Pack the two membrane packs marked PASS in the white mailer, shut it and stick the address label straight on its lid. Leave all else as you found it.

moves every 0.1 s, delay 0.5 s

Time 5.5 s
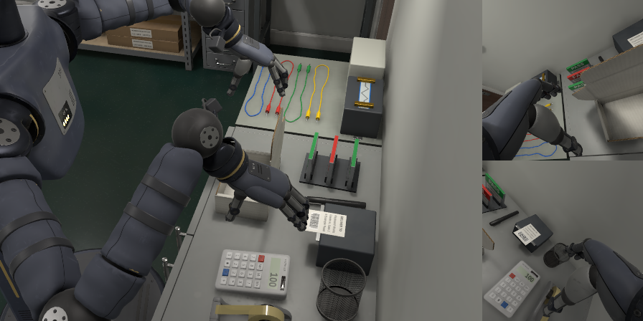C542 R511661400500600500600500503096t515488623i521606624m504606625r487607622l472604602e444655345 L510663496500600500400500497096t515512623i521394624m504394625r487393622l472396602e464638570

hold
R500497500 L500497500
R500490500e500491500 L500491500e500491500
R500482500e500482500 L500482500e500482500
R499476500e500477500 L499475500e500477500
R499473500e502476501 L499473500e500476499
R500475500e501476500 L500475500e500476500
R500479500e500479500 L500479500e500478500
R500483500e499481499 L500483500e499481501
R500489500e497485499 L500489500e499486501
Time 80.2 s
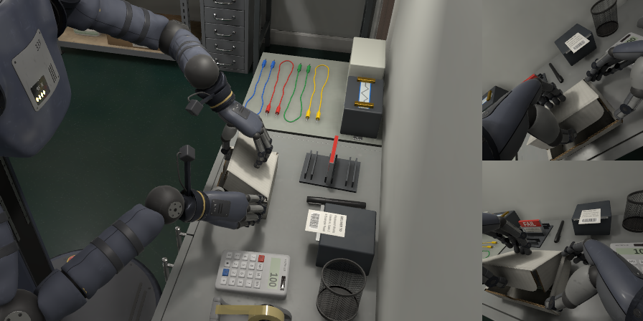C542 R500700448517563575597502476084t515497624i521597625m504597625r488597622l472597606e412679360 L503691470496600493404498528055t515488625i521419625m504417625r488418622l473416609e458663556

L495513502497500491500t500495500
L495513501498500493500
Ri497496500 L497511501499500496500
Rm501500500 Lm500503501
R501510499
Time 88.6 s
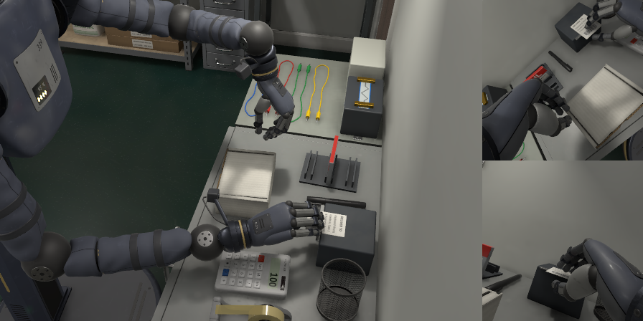C542 R537698430581548533555417488024t515527625i521566626m504566626r488567622l472569609e407697406 L515684485467594501413469539007t515464624i521443625m504442625r487441622l473440609e464652557

Rt500505500i500494500m500494500r500494500l500495500
Rt500505500i500493500m500496500r500499499l500495500
Rt500505500i500493500m500499499r500500499l500495500
Rt500505500l500495500
Rm500497498l500494500
Rt500506497i500495498m500495498l500493500
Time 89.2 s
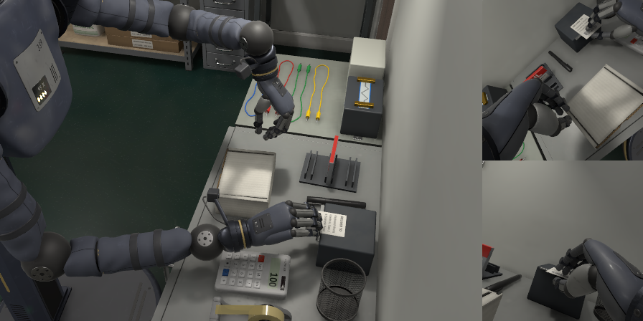C542 R537698430581548533554417488011t515533625i521559626m504559626r488561622l473563609e407697406 L515684485467594501413469539007t515464624i521443625m504442625r487441622l473440609e464652557

Rt501511495i499492497m500494498r500499500l500499500
R501502500500501500500t501514494i499490496m501494498r500498499l501497499
R498501500
R495497501
R492494501l500499500
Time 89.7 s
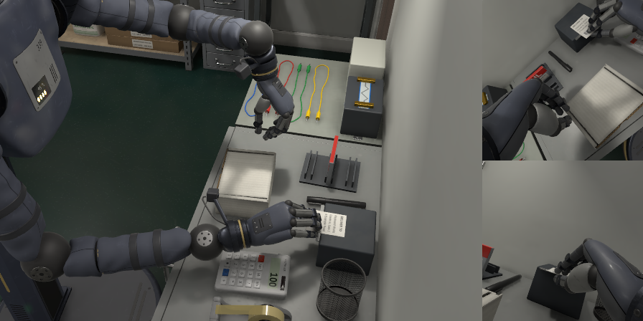C542 R537697430581548533554417488001t515539625i521553626m504557626r487560622l472555610e407697405 L515684485467594501413469539007t515464624i521443625m504442625r487441622l473440609e464652557

R489490502t502511496
R488486501t501508497i499492497m500497499r500501500
R489482502t501506498i499493497e498496466
R489481503
R489480503t502507498l500499500
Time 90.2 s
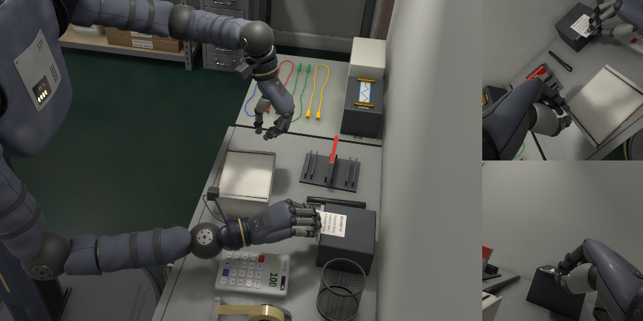C542 R537696430582548532554417487000t515541624i521552626m504555626r487558621l473552609e406698404 L515684485467594501413469539007t515464624i521443625m504442625r487441622l473440609e464652557

R488481503500499500500
R489482502t502507498
R492487502
R497494501
hold
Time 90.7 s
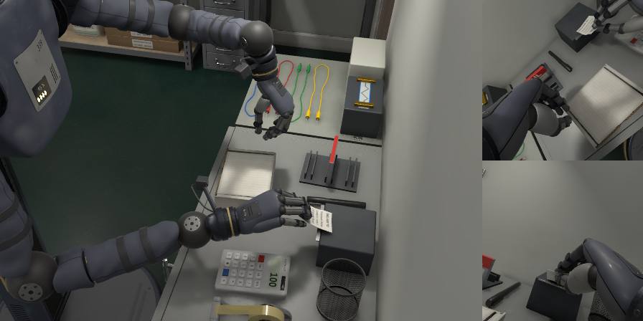C542 R530688431582548532554417487000t515541623i520551626m504555626r487559621l473552609e404696388 L515684485467594501413469539007t515464624i521443625m504442625r487441622l473440609e464652557

hold
hold
R494499511501500500500
R487498523502501499500
R479498536504501499500e485512530
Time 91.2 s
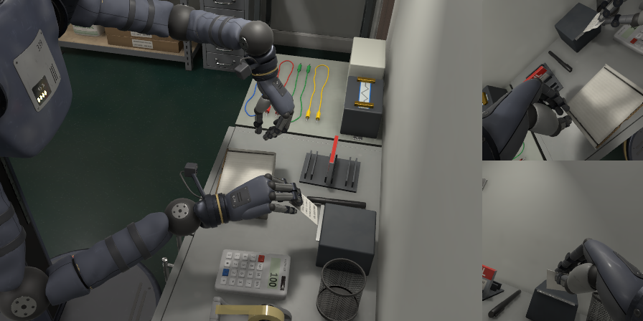C542 R526682432581548532554417488000t515541624i520552625m504555626r487559621l473551609e405693382 L515684485467594501413469539007t515464624i521443625m504442625r487441622l473440609e464652557

R474498543505501499500e481512536
R471500547505501499500e481510534
R470503547506502499500e486506525
R470506546506502499500e493503514
R472509543506501498500e499501507
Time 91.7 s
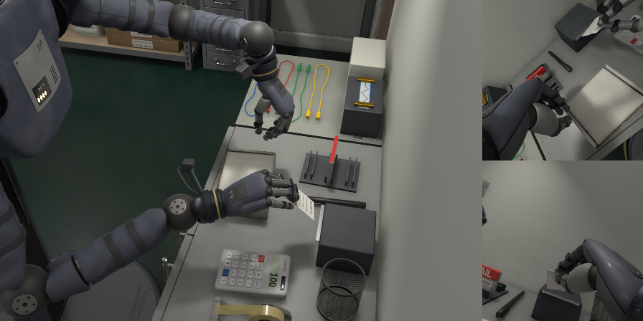C542 R523681438582547533553417485000t515541624i520552625m504555626r487559621l473551609e401696389 L515684485467594501413469539007t515464624i521443625m504442625r487441622l473440609e464652557

R478511532505501498500e499501507
R486510521504500499500t502509497i500492497l500499500
R493507511t502507497i500493497
Rt502506498
R500501500500500500500
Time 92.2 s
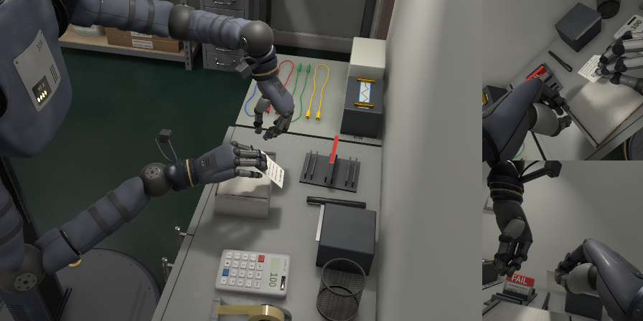C542 R507683463584542535551418475000t515541624i520552626m504555626r487559621l473551609e395700401 L515684485467594501413469539007t515464624i521443625m504442625r487441622l473440609e464652557

hold
hold
R498505498499501499500
R496511496498501497500
R496514497498501497500
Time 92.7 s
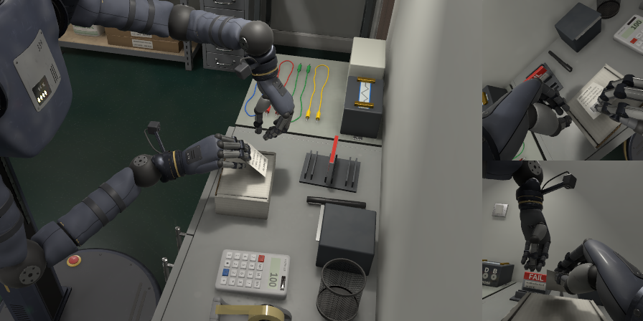C542 R502686471584539537550418471000t515541624i521551625m504555626r487559621l473550609e394700403 L515684485467594501413469539007t515464624i521443625m504442625r487441622l473440609e464652557

R497512498499500497500
R497511499
R496511500500500500500
R495510501
R494509501
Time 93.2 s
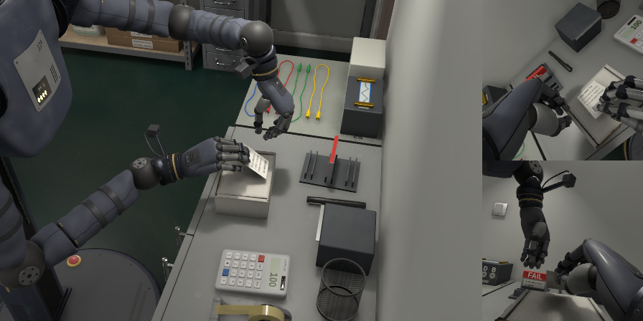C542 R501689470586537535548417472000t515541624i521551625m504554626r487559621l473550609e394700401 L515684485467594501413469539007t515464624i521443625m504442625r487441622l473440609e464652557

R493508501
R493507501
R496504501
hold
R500500500
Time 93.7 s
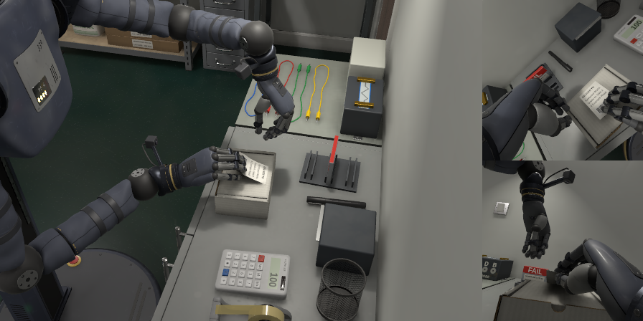C542 R499695470587536535546416472000t515541624i521551625m504554626r487559621l473550609e393700400 L515684485467594501413469539007t515464624i521443625m504442625r487441622l473440609e464652557

hold
L500501498
L497505489
L494511478
L490516466
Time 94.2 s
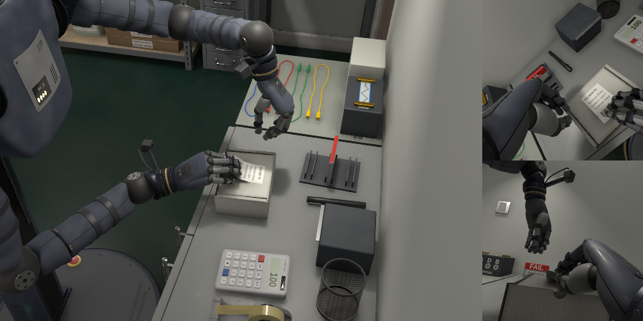C542 R497697471587536535546416472000t515541624i521551625m504554626r487559621l473550609e392700399 L515684485467594501413469539007t515464624i521443625m504442625r487441622l473440609e464652557

L489520460
L490520468
L493517481
L495516492
L496515498
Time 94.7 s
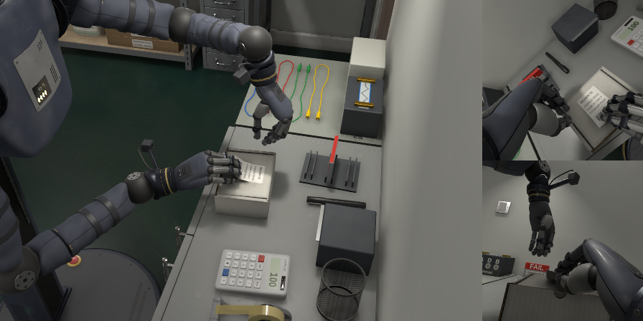C542 R497697471587536535546416472000t515541624i521551625m504554626r487559621l473550609e392700399 L514686481467594501413469539007t515464624i521443625m504442625r487441622l473440609e465654554

Rt503507498i499494498 L498513500
L499510500
Lr500499500
L499507501
Li500497501m499496502
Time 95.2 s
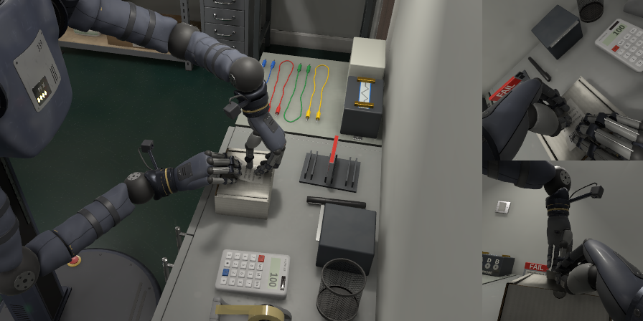C542 R497697470587536535546416472000t515541624i521551625m504554626r487559621l473550609e392700399 L509696467467594501413469539007t515464624i521443625m504442625r487441622l473440609e466659545

Li501496501m499495502r500497501
Rt502505499i500495498 Li501495502m499494503
Rt501502500i500498500m500499500 Lm500493503r499496501
Rt500499500i500501500m500501500r500501500l500501500 Li501494502m500492504r499496502
Rt500498500i500502500m500502500r500503500l500503500 Li500493502r499496502
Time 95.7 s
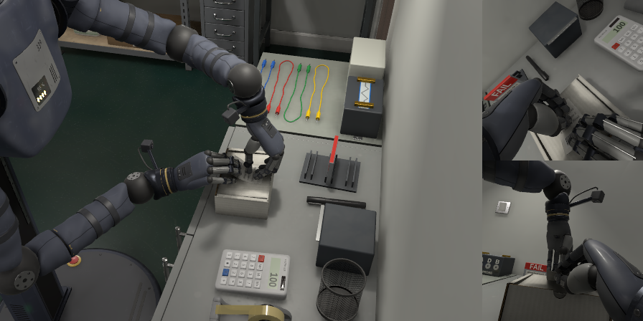C542 R497697471587536535546416472000t515541624i521551626m504554626r487559621l473550609e392700399 L509699467468595501413470539004t515464624i521445624m504446624r488444621l473440609e465661545

Rt500496500i500506501m500504500r500504500l500504500 Lm499491504
Rt500496500i500508501m500505500r500505500l500505500 Li500493502r500496502
Rt500494500i500512501m500505500l500509500 Lm499491504
Rt500494500i500511501m500503500r500501501l500509500 Li501492502m500490504
Rt501494500r500498501
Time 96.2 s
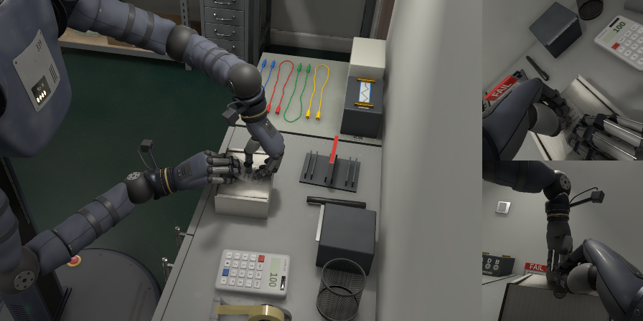C542 R497697470587536535546416472000t515540624i521551626m504555626r487560621l473551609e392700399 L509699467468595501413470539004t515464624i521445625m504445624r487443621l473440609e465661545

Ri500501499r500496501l499503500 Lm500489504
Rt502497500r500497500 Lr499496502
Li500492502
Rt502499500 Lm499489504
Lm499488504
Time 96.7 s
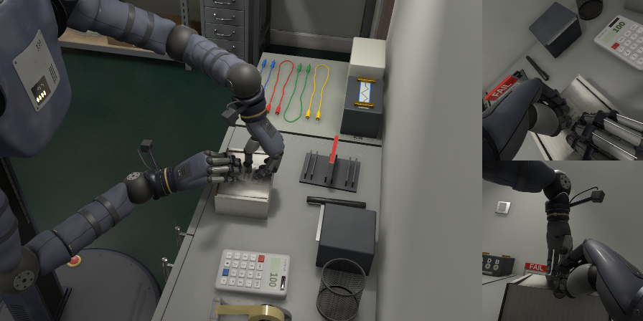C542 R497697470587536535546416472014t514532624i521561627m504561626r487565621l473562609e392700399 L509699467468595501413470539005t515464624i521444625m504444624r488442621l473440609e465660545

Rt502500500 Li501492502r500496501
R499501501
R492500502
R484499502t503500501 Lm500488505
R477497502499500502500t503501501
R475495499497500504500t502502500 Lm500487505
R481492489494499509500t499502500 Li500492502
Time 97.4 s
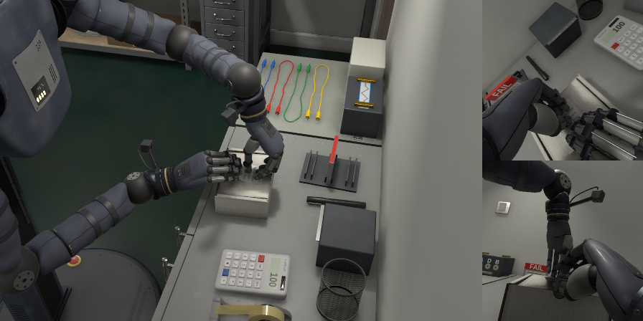C542 R497697470587536535546416472016t514530624i521561626m504561626r487561622l472563609e392700399 L509698467468595501413470539006t515464624i521443625m504443625r488441622l473440609e465660545

R487489479492498514500t499502500e476496486 L500507501e500498502
R492485471491498516500t499501500e486495478 L500498501
R496483466490498516500e501493469 L499490501m499488505r499498501
R499482461490497516500e517490460 L489490502i500498501r500501500
R501482459489497516500e528486454 L478496503i500505499m500500501r500503499
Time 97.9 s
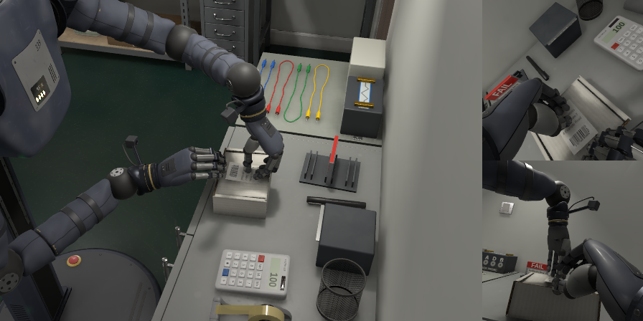C542 R487695471585541533550417475014t517531625i521561626m504561626r487561622l472563609e385700398 L509698467468595501413470539007t515464624i521442625m504442625r488441622l473440609e465660545

R502482457489497516500e534481453 L481510503i500507498m500509496
R504483458490498516500e535477456 L493518502m501511496r500502499
R505487465492498513500 L500515501
R504491476495499510500 L500507501i500501500m500501500
R502496488497499505500 L498497501
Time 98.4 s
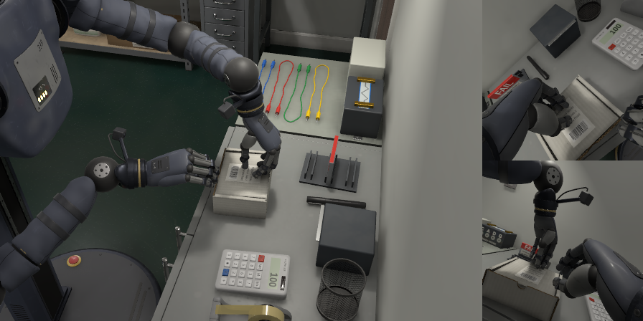C542 R483687450566571526574434492013t515533625i521561626m504561626r487561622l472563609e385695380 L504696468467594501413469539015t515464624i521436627m503431630r487439622l473440609e464659548

L496488502m500497501r500499501
R500500500500500500500 L487488503m500498501
L478496503
L482510502
L493518501
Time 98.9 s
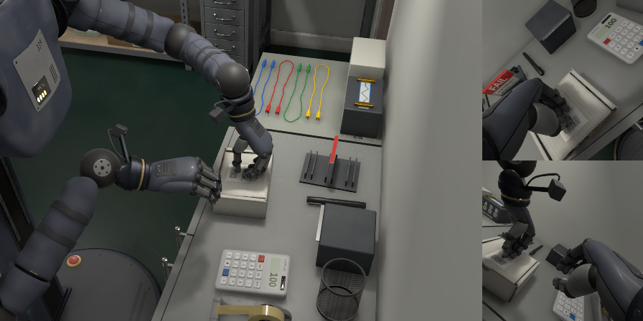C542 R484681434549585518586449502013t515533625i521561626m504561626r487561622l472563609e397686364 L502699468467595501413469539006t515465624i521443625m504444625r487442621l473440609e463661549

L500515501
L500508501
hold
Li500497501m500496502r500497501
Li500496501m500495502
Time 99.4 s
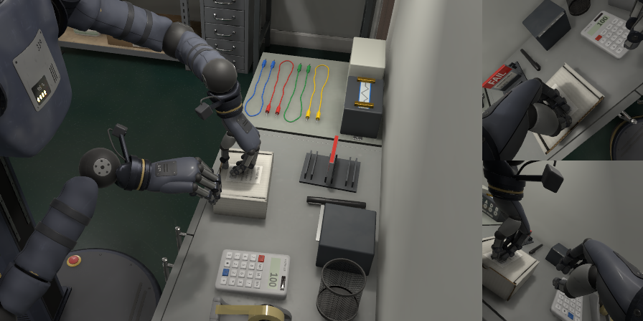C542 R484681434549585518586449502013t515533625i521561626m504561626r487561622l472563609e397685363 L496699469468595501413470539006t515465624i521443625m504443624r487442622l473440609e461662552

Lm499495503r500496501
Li500495502m499494503
R502501501 Lm499493503
Li500495502m500493504r499496501
Li500494502m500493504r499496502
R501500500 Lm500492504
Li500494502
Rt500493500i500507500m500507500r500507500l500508500 L499502501t500508500i500484501m500482503r500487501l500492500
Rt500484500i500516500m500515500r500511500l501513500 L500493501t500516500i500473500m500471502r499479500l500487501
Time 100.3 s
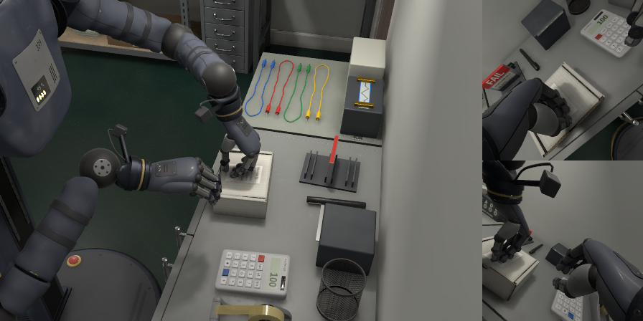C542 R484681434549585518586449502013t515533625i521561626m504561626r487561622l472563609e397686364 L496699469468595501413470539005t515464624i521444625m504445624r488442621l473440609e461663552

Rt500477500i500523500m500521500r500517501l498522500 L499484507499500500500t500523500i500464497m500465500r499472499l499481501
Rt500478500i500522500m500518500r500521500l499520499 L496477516497500496500t500524500i500470497m500465497r501476499l500479500
Ri500514499m500514499r500518500l500514499 L492474528495499493500i500489499m500483497r501487499
L488474538494499490500i500502502m500500499r501496500l501492499
L487475543493500489500m500508501l500496499
L487476544493500488500i500504501m500508501l500497499
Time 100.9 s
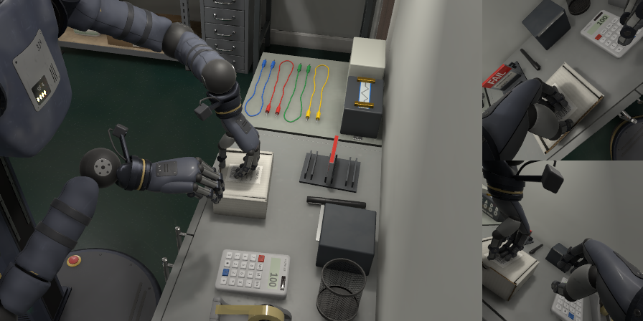C542 R484681434549585518586449502042t515519625i521576626m504575626r487572622l472577610e397686364 L495696470468595501413470539045t515479625i521419625m504419627r487422622l473427610e461661553

L487477543493500489500m500504501r500501500
L487478542493499489500
L489481536494499491500
L492486526496500494500
L496492514498500496500
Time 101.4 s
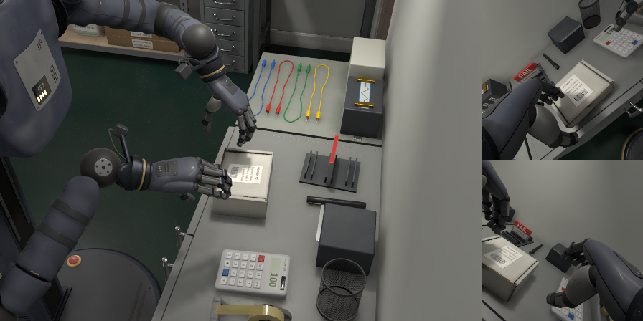C542 R484681435549585518586449502070t515504625i521589625m504589625r487590622l472591609e397686364 L491684486484598491409488540071t515495624i521410626m504408625r488409621l473410609e451657571

L499497505
hold
hold
hold
hold
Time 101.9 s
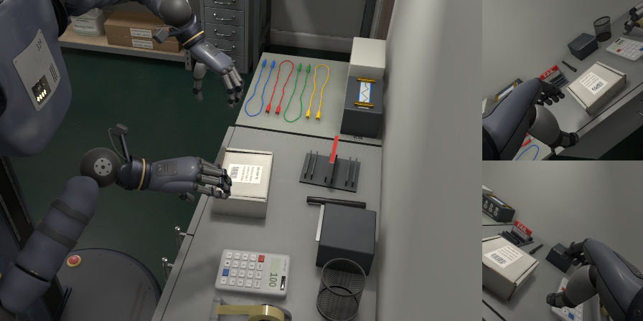C542 R484681435549585518586449502070t515504625i521589625m504589625r487590622l472591609e397686364 L486674505501598481408508539069t515495624i521411626m504411625r488410621l473409609e427640595

hold
R499500500
hold
R499500500
hold
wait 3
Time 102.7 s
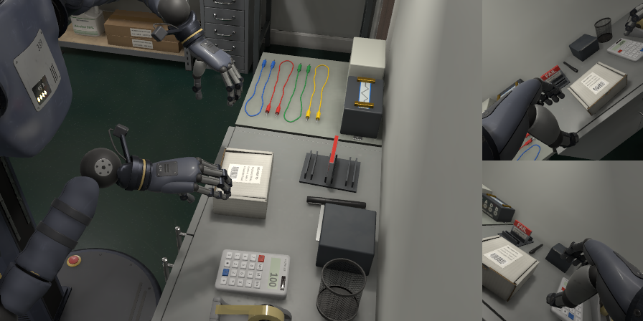C542 R484681434549585518586449502070t515504625i521589625m504589625r487590622l472591609e397686364 L486673505501598481408509539069t515495624i521411626m504411625r488410621l473409609e427640596

hold
hold
hold
hold
hold
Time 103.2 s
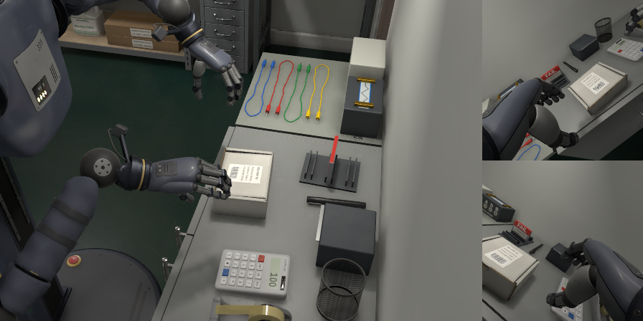C542 R484681434549585518586449502070t515504625i521589625m504589625r487590622l472591609e397686364 L486673505501598481408509539069t515495624i521411626m504411625r488410621l473409609e427640596

hold
hold
hold
hold
hold
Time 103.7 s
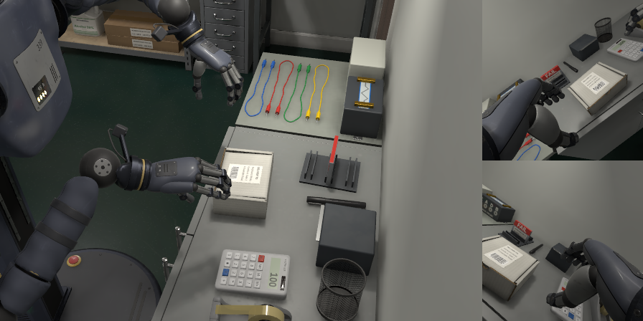C542 R484681434549585518586449502070t515504625i521589625m504589625r487590622l472591609e397686364 L486673505501598481408509539069t515495624i521411626m504411625r488410621l473409609e427640596

done
